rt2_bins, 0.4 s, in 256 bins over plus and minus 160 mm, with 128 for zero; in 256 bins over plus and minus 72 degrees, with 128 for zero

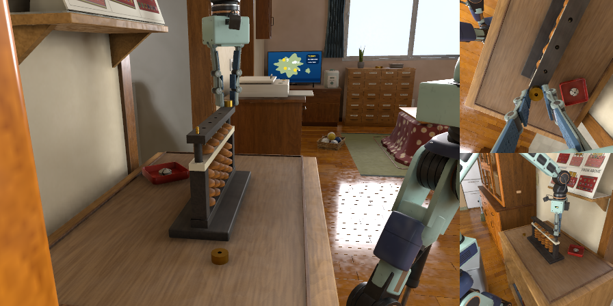R 363 -427 221, 1 0 -100, 100 -5 1, 27. Base. Camera 846 346 339, -51 -81 -27, -84 54 -2

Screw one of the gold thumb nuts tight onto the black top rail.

0 128 128 128 129 128 36 224 128 128 128
